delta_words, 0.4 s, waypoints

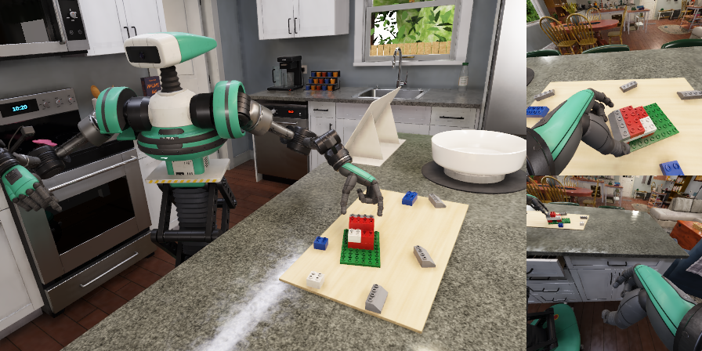R -594 391 891, 40 87 29, 57 1 -82, 31, tips 15 15 124, 15 79 125, 7 44 74, -10 40 66, -21 39 60. L 235 465 881, -13 86 -50, -96 0 26, 54, tips 15 1 125, 15 -93 125, 6 -44 74, -10 -41 66, -22 -39 60. Base. Camera 1468, -3 36 93, 100 7 0

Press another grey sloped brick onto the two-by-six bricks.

R right 0 open 1t500500500i500500500m500500500r500500500l500499500 L left 1 near 1 tipaway 0 close 1t500500500i500500500m500500500r500500500l501500500 B500500500
